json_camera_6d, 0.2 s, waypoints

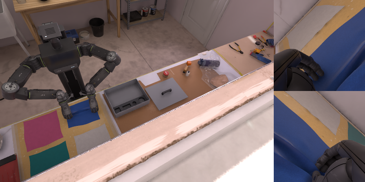R -532 195 1317, -3 57 82, 40 76 -52, 4, tips 15 39 99, 18 52 103, 3 58 103, -11 59 102, -24 60 92. L -368 153 1358, -10 58 81, -31 -79 53, 31, tips 13 -19 104, 18 -62 105, 3 -63 105, -11 -63 102, -24 -64 92. Base. Camera 1248, 7 -56 -83
{"right": {"position": [-0.532, 0.195, 1.317], "rotation": [0.916, -0.315, 0.250, 0.401, 0.757, -0.516], "gripper": 0.004, "thumb": [0.015, 0.039, 0.099], "index": [0.018, 0.052, 0.103], "middle": [0.003, 0.058, 0.103], "ring": [-0.011, 0.059, 0.102], "little": [-0.024, 0.060, 0.092]}, "left": {"position": [-0.368, 0.153, 1.358], "rotation": [-0.944, 0.199, -0.263, -0.314, -0.788, 0.530], "gripper": 0.031, "thumb": [0.013, -0.019, 0.104], "index": [0.018, -0.062, 0.105], "middle": [0.003, -0.063, 0.105], "ring": [-0.011, -0.063, 0.102], "little": [-0.024, -0.064, 0.092]}, "base": [0.000, 0.000, 0.000]}

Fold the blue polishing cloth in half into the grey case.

{"right": {"position": [-0.530, 0.199, 1.314], "rotation": [0.916, -0.315, 0.250, 0.401, 0.757, -0.516], "gripper": 0.025, "thumb": [0.013, 0.021, 0.104], "index": [0.018, 0.058, 0.105], "middle": [0.003, 0.059, 0.105], "ring": [-0.011, 0.059, 0.102], "little": [-0.023, 0.061, 0.092]}, "left": {"position": [-0.366, 0.157, 1.357], "rotation": [-0.945, 0.196, -0.261, -0.312, -0.782, 0.540], "gripper": 0.024, "thumb": [0.013, -0.026, 0.103], "index": [0.018, -0.057, 0.105], "middle": [0.003, -0.059, 0.105], "ring": [-0.011, -0.057, 0.102], "little": [-0.023, -0.058, 0.092]}, "base": [-0.001, 0.000, 0.001]}
